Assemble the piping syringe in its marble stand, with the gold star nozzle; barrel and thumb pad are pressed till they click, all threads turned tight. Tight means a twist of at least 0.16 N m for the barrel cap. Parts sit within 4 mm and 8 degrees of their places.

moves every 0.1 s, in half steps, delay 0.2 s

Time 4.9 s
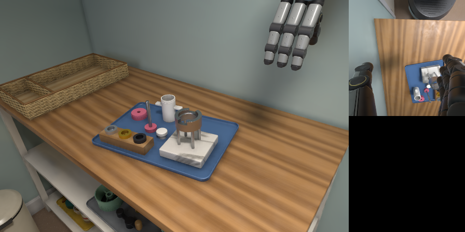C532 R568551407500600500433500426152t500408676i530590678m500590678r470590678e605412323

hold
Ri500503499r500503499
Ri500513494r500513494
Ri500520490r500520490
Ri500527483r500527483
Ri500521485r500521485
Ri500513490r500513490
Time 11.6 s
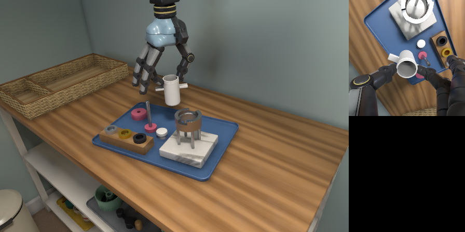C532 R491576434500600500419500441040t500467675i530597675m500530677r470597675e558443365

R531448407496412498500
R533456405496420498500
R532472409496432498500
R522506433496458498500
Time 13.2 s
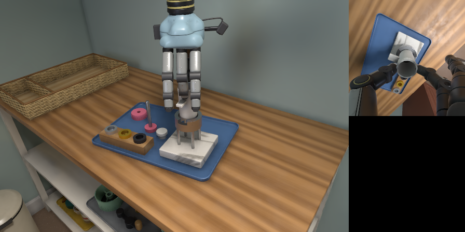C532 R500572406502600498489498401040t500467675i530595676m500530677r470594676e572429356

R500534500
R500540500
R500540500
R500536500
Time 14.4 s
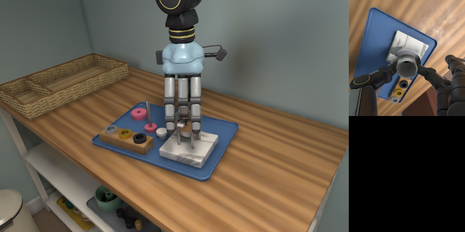C532 R500587406501600498489499401040t500467675i530595676m500530677r470594676e567436362

R503528499t500528490m500457481
R503526499
R503516497t500529490m500455480
R503506497t500530489m500453478
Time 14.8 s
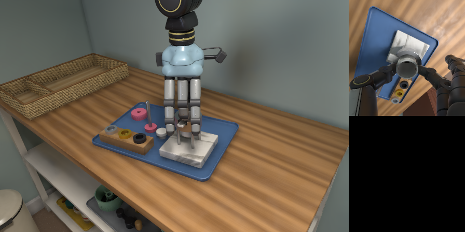C532 R500587406501600499489500401039t500468674i530595676m500530677r470594676e567436362

R503496499m500454479
R503488499t500530489
R503488499m500455479
hold
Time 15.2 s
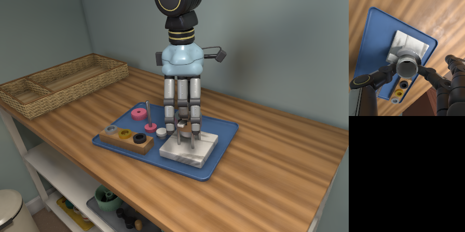C532 R500587406502600498489498401040t500467675i530595676m500530677r470594676e567436362

Rt500528490m500456480
Rt500527490m500458481
Rt500526491m500459482
R503494499t500514496m500478493
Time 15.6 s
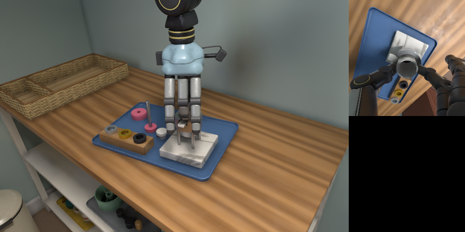C532 R500587406502600498489498401040t500467675i530595676m500530677r470594676e568436362

R502498501t500501500m500499500
R502500501t500499500m500501500
R503502499
R493492501t500499499
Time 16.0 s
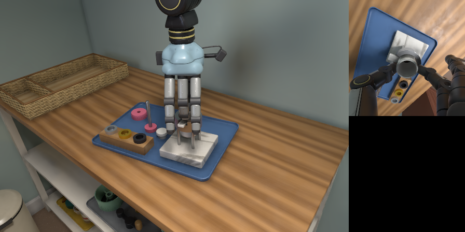C532 R500586406502600498489498401044t500466675i530595676m500533678r470594676e568436362

R477474503500504500500t500499500i500502499m500500499r500502499
R450474511500510500500t500497500m500503500
R419500518500518500500
R399528525500524500500t500497500i500513493m500504500r500512494
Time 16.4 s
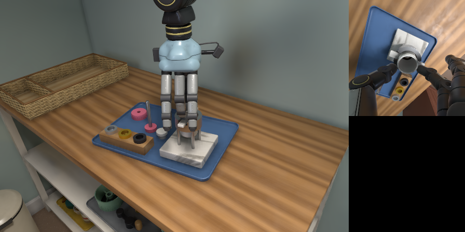C532 R496583407501600498486498401046t500465675i530596675m500534678r470595675e566436361

R393538527499528502500t500497501i500520488m500502500r500520489
R394534525501530503500i500520488r500517490
R394534525501530503500i500515489r500514490
R394538525501528503500i500509493m500501500r500511492
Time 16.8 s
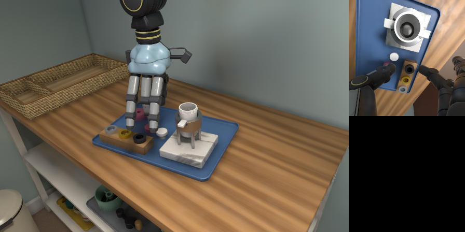C532 R475589413501600497467497406052t500461676i530615665m500537678r470613666e551448366

R399544525501526503500
R420550521503520503500i500503497r500504496
R450558511
R478548506502504501500i500501499r500501499
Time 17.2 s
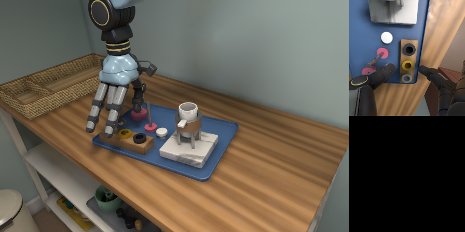C532 R455597418500600497451497413054t500461676i530623658m500537678r470623658e536463369

R495526502
hold
hold
R502498501
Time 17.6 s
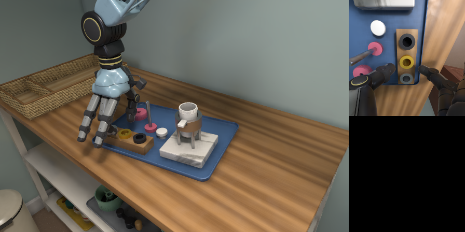C532 R452604418499600497449498414054t500461676i530625657m500538678r470625657e533468370

hold
hold
R501510498
R501520498
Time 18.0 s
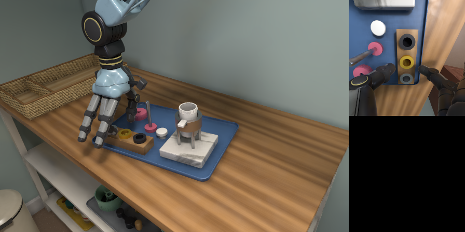C532 R452604418499600498449498414054t500461676i530625657m500538678r470624657e533468370

R501530498
R499530497t500502500m500499500
R501526498t500505500m500495500
R500518500t500508500m500492500
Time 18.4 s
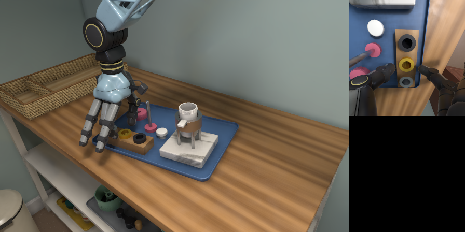C532 R452609418499600498449498414053t500461676i530625657m500537678r470624657e532470371

Rt500511500m500490500
Rt500502500m500498500
Rt500503499i500496503m500496499r500496503
Rt500506498i500494506m500491498r500493506
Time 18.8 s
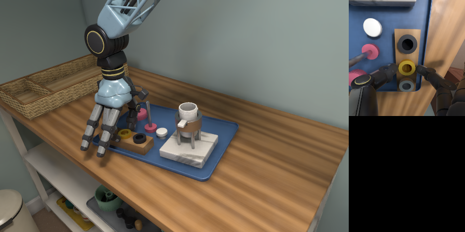C532 R452611418499600498449498414038t500468676i530624657m500530678r470624657e531472371

R501500498t500508498i500493506m500490498r500493506
R501498498i500492506m500490498r500493505
R500498500t500508498i500493505m500489497r500492505
R500496500t500508498i500492505m500488496r500492505
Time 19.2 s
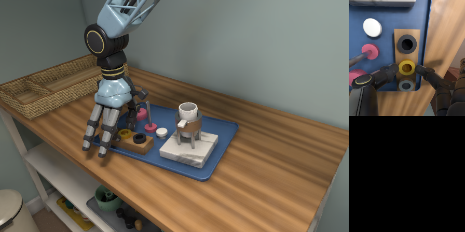C532 R452611418499600498449498414035t500470675i530618663m500528678r470618663e531471371

Rt500506499i500492505m500491498r500492505
Ri500492505r500493504
Ri500492505r500492504
Ri500492505r500493504
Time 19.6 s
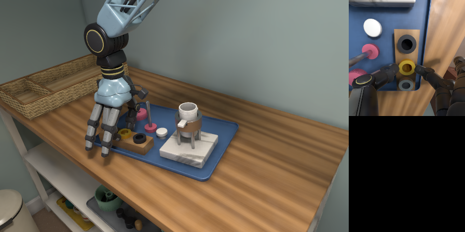C532 R452610418499600498449498414034t500470675i530607670m500528678r470606670e531471371

Ri500491504r500495503
R500482500i500494503r500495503
R500454500i500495502r500495503
R514426497
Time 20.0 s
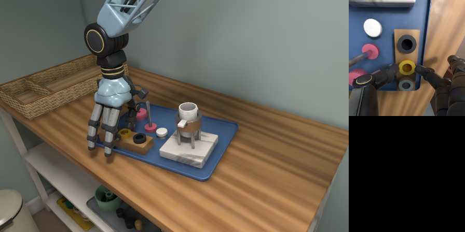C532 R452609418499600498449498414034t500470676i530597675m500528678r470599674e532471371

R538414492
R564414486
R584422481t500507498m500488496r500499500
R592432478t500509498m500486496
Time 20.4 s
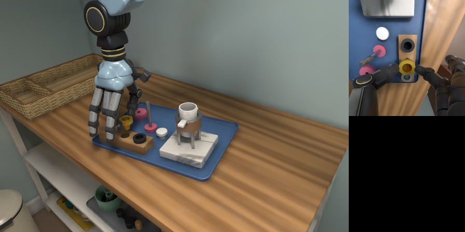C532 R459594416499600498450498414034t500470676i530595676m500528678r470596676e539457367

R595436479t500510497m500484495
R598436478498500499500t500512496m500482494
R598436478t500513496m500480493
R598438478t500514496m500479493
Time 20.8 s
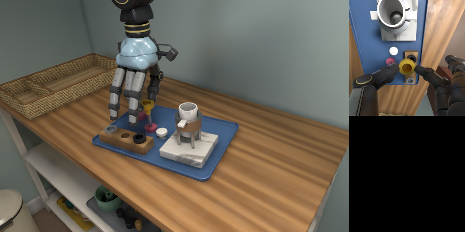C532 R478580412498600499450498414033t500471675i530595676m500527677r470595676e554440361

R599442476t500513496
R585468479
R557510487
R528536495
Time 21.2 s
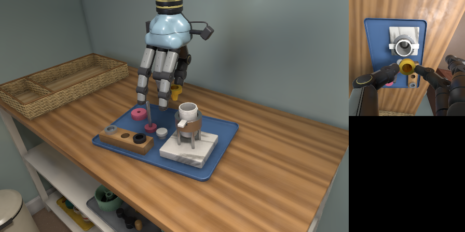C532 R497569407498600499450498414033t500471675i530595676m500527677r470595676e568427352

R511528500t500509498m500485496r500499501
Rt500507498m500488496
Rt500505499i500499501m500491498
hold
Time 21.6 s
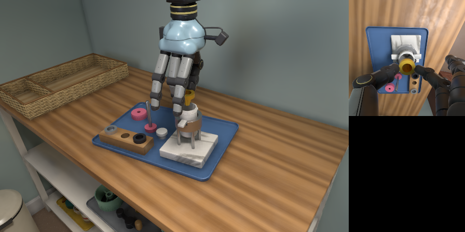C532 R501574406499600498449497414033t500471676i530595676m500527678r470594676e569428353

R500502500
R501508498
R503518499
R502526501
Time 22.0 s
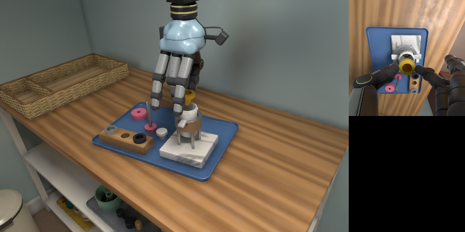C532 R501574406499600498449497414034t500470676i530594677m500528678r470594677e569428354

R502528501
R501526498
R501520498
R500514500
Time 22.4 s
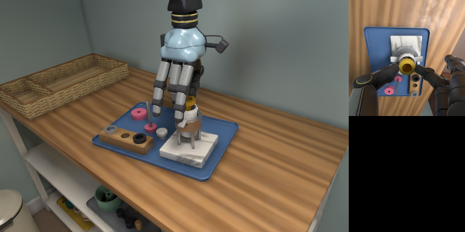C532 R501580406499600498449497414034t500470676i530594677m500528678r470594677e567431356

R500508500
R500506500
hold
R500502500
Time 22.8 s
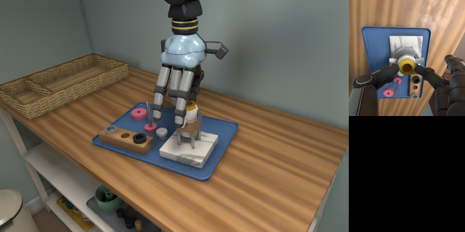C532 R501582406499600498449497414034t500470676i530594677m500528678r470594677e567432357

Rt500507498i500501499m500488496r500501499
Rt500509498m500486496
Rt500510497m500484495
Rt500512496m500482494
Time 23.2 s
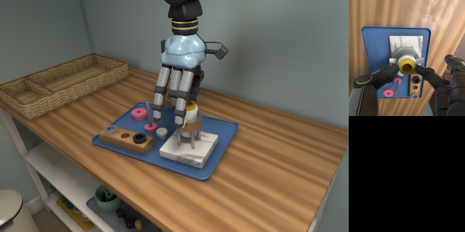C532 R501582406499600498449497414034t500470676i530594676m500527678r470594676e567432357

R500502500500498500500t500506498m500491497
R500502500500496500500t500499500m500500501
Rm500501500
Rt500499500
